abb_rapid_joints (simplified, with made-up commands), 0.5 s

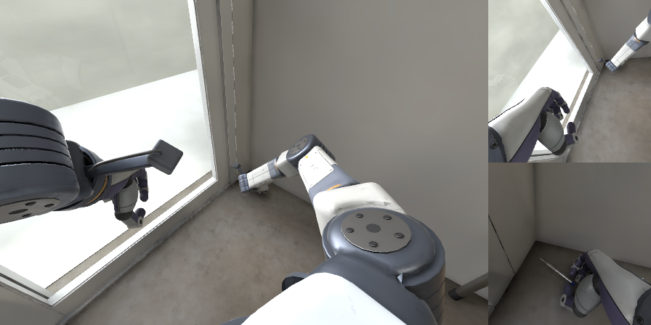R joints 64 51 -118 60 43 -51 156, 546 -580 -3, 34 -5 -94, -15 -99 0, 8, tips 18 31 106, 18 63 108, 6 43 74, -10 40 66, -21 39 60. L joints 107 14 -80 120 76 -84 76, 385 -90 459, 0 0 -100, -84 55 0, 10, tips 17 -30 106, 17 -65 108, 6 -44 74, -10 -40 66, -21 -39 60. Torso joints 25. Head -46 40. Camera 109 -61 746, 53 -55 -64, -72 -70 0
T_ROB_R: MoveAbsJ [63.9,50.8,-117.7,60.1,43.1,-51.2,155.7], v10, fine, tool0;
T_ROB_R: g_MoveTo 7.6;
T_ROB_R: Set_thumb [17.6,30.6,106.1];
T_ROB_R: Set_index [18.0,63.2,107.6];
T_ROB_R: Set_middle [6.3,43.2,73.9];
T_ROB_R: Set_ring [-9.6,40.2,66.0];
T_ROB_R: Set_little [-21.2,38.9,59.6];
T_ROB_L: MoveAbsJ [107.0,14.0,-79.7,120.5,75.5,-84.3,76.1], v10, fine, tool0;
T_ROB_L: g_MoveTo 9.5;
T_ROB_L: Set_thumb [17.1,-29.5,105.9];
T_ROB_L: Set_index [17.4,-64.6,108.2];
T_ROB_L: Set_middle [6.4,-43.5,73.9];
T_ROB_L: Set_ring [-9.9,-40.1,66.2];
T_ROB_L: Set_little [-21.3,-39.2,59.8];
Set_torso [24.8];
Set_head [-45.7,40.2];

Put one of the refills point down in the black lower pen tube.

T_ROB_R: MoveAbsJ [63.5,50.5,-117.5,59.4,43.2,-50.9,155.6], v10, fine, tool0;
T_ROB_R: g_MoveTo 0.2;
T_ROB_R: Set_thumb [17.6,35.6,106.2];
T_ROB_R: Set_index [18.0,58.2,107.6];
T_ROB_R: Set_middle [6.2,43.2,74.1];
T_ROB_R: Set_ring [-9.6,40.2,66.1];
T_ROB_R: Set_little [-20.6,38.9,59.9];
T_ROB_L: MoveAbsJ [107.0,14.0,-79.7,120.4,75.5,-84.3,76.1], v10, fine, tool0;
T_ROB_L: g_MoveTo 9.7;
T_ROB_L: Set_index [17.2,-64.5,108.2];
T_ROB_L: Set_middle [6.3,-43.8,73.1];
T_ROB_L: Set_ring [-10.0,-40.7,65.3];
T_ROB_L: Set_little [-21.1,-39.2,59.8];
Set_head [-45.6,40.2];
